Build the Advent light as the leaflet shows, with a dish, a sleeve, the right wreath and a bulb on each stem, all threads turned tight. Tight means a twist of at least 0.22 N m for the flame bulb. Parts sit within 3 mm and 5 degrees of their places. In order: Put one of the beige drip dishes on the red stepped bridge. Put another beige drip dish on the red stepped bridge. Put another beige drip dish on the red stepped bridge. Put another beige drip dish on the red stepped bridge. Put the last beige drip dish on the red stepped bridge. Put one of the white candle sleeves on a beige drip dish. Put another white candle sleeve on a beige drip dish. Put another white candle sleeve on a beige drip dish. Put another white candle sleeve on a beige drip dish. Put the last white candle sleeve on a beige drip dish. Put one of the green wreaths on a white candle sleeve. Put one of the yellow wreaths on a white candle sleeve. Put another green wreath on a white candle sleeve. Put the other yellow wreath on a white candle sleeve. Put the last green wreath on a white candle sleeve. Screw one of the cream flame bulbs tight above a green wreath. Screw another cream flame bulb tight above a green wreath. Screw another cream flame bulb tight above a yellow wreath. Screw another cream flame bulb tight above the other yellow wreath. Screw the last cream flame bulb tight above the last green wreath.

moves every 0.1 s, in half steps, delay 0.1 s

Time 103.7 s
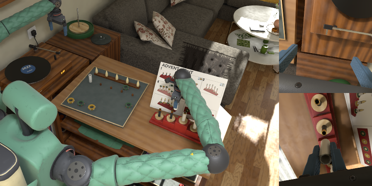C543 R571793539500600500547500588020e587737413 L382768679500600500413500550110e294739591

hold
hold
hold
R499498498
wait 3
R493500501
R487504503
R486508505
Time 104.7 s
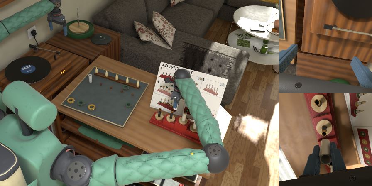C543 R570793540500600500547500588020e587737413 L382768679500600500413500550110e294739591

R488510505
R491512502
R496512501
R499514498
R500514497
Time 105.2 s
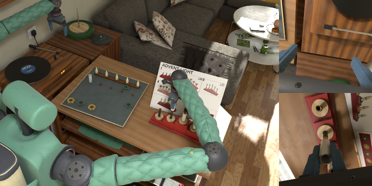C543 R568797541500600500547500588020e587738415 L382768679500600500413500550110e294739591

R500514497
R500518497e499500517
R499528498
R499536498
R500542497
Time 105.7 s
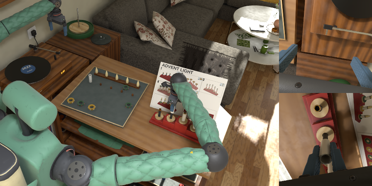C543 R568804541500600500547500588020e587740416 L382768679500600500413500550110e294739591

R500542497
R500536497
R499526498
R499514498
R500506497500500500512
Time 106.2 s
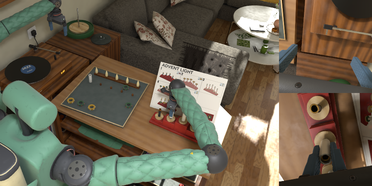C543 R568813541500600500547500588020e588743416 L382768679500600500413500550110e294739591

hold
hold
hold
hold
hold
hold
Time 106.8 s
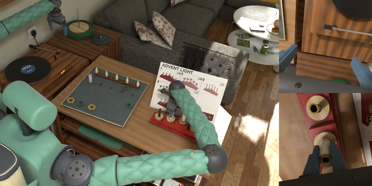C543 R568814541500600500547500588027e588744416 L382768679500600500413500550110e294739591

hold
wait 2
R493476501
R484458509500500500504
R457466530e492476552
R427484550e489476579
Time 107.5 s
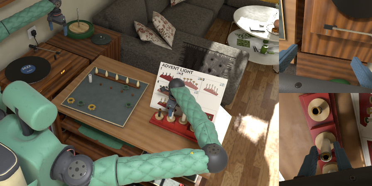C543 R565809543500600500547500588037e587741420 L382768679500600500413500550110e294739591

R411492562e485482595
R412496561e482486595
R411494559e479488595
R409492561e475488599
R411494559e471490600
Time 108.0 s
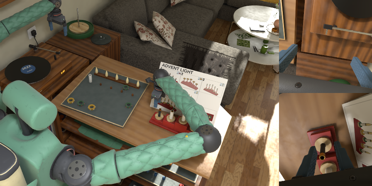C543 R541808560500600500547500588036e582735443 L382768679500600500413500550110e294739591

R409494561e466492601
R412496561e462492599
R414496559
R414496559
R412498561
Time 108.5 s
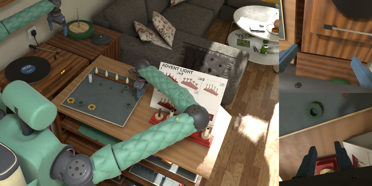C543 R516807578500600500547500588036e572732468 L382768679500600500413500550110e294739591

R411500559e447502597
R414500559e441502597
R409502560e437508598
R412506561e436514593
R412508561e433518590
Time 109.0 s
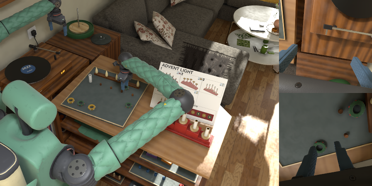C543 R492808595500600499547500588036e557731492 L382768679500600500413500550110e294739591

R414508559e429520589
R414508559e425518584
R409508560e418520585
R411508559e417526581
R412508561e412530579
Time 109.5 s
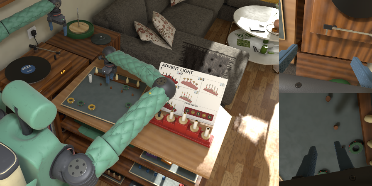C543 R470811611500600499547500588036e542733508 L382768679500600500413500550110e294739591

R412508561e408528575
R414508559
R417512557
R426514549
R444514536
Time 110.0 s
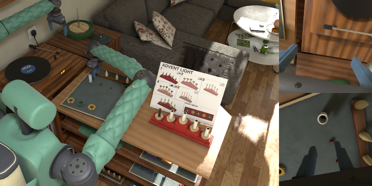C543 R443815629500600499547501588036e515739529 L382768679500600500413500550110e294739591

R464514523
R487506509
hold
hold
hold
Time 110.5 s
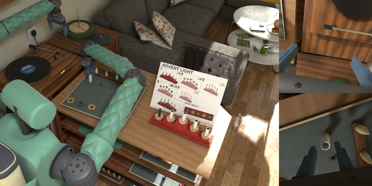C543 R437818634500600500547500588036e510741531 L382768679500600500413500550110e294739591

hold
hold
hold
hold
hold
R502512496
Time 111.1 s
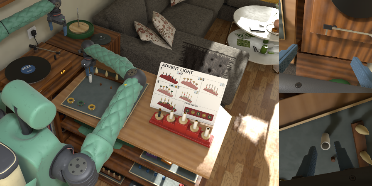C543 R437818634500600500547500588036e510741531 L382768679500600500413500550110e294739591

R502530496
R502540496
R500540497
R500532497
R500520497
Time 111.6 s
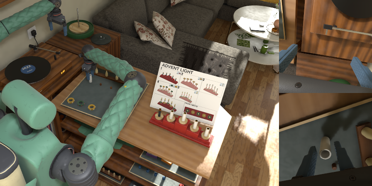C543 R437828634500600500547500588036e510746532 L382768679500600500413500550110e294739591

hold
hold
R500498497500500500475
hold
hold
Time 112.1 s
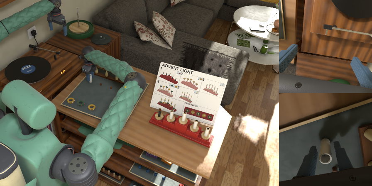C543 R437830634500600500547500588024e510747533 L382768679500600500413500550110e294739591

hold
hold
hold
R500476497
R505454493
R527446479e513480491
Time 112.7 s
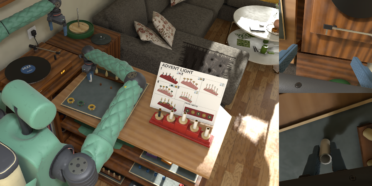C543 R437825634500600500547500588020e510745532 L382768679500600500413500550110e294739591

R549448462e540478476
R569460448e559480464
R579474442
R584478438
R582480439
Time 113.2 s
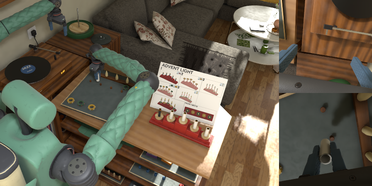C543 R453817622500600500547500588020e525737522 L382768679500600500413500550110e294739591

R584478438
R584480438
R584480438e560496445
R584478438e558494442
R581478437e555498441
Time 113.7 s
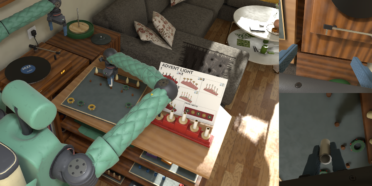C543 R478811604500600500547500588020e550732501 L382768679500600500413500550110e294739591

R584480438e555502439
R582480439e551502437
R582480439e548504437
R582480436e547504432
R582478436e544504432
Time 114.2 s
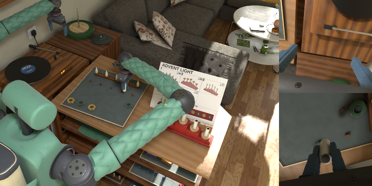C543 R501807587500600500547500588020e566730479 L382768679500600500413500550110e294739591

R584478438e542504429
R582478439
R584480438
R582480439
R584480438e529508430
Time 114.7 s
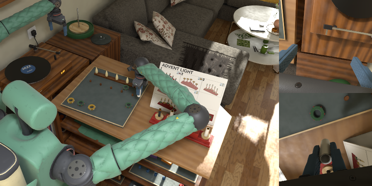C543 R524801571500600500547500588020e577731456 L382768679500600500413500550110e294739591

R585478436e526506427
R582478436e523512429
R579482439e520512432
R579488442
R570494447
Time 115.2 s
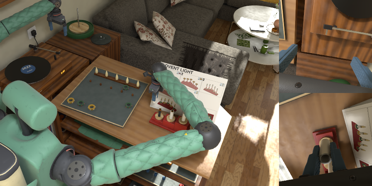C543 R544797556500600500547500588020e583732437 L382768679500600500413500550110e294739591

R554504458
R536508474
R515506487
hold
hold
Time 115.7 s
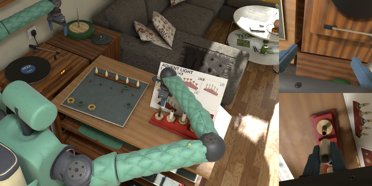C543 R554799548500600500547500588020e586736425 L382768679500600500413500550110e294739591

hold
R496500501
R490504504
R487508506
R488510505
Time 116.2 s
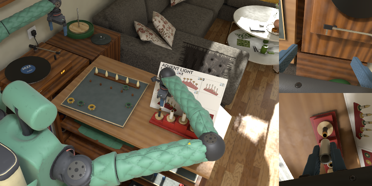C543 R553800549500600500547500588020e586736426 L382768679500600500413500550110e294739591

R491512502
R494512500e499502514
R499512498e499504514
R500514497e499504514
R500516497e500510516
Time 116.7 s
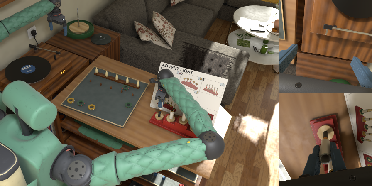C543 R551804550500600500547500588020e586736428 L382768679500600500413500550110e294739591

R500518497e500512516
R500528497e500512516
R500538497
R500542497
R500544497
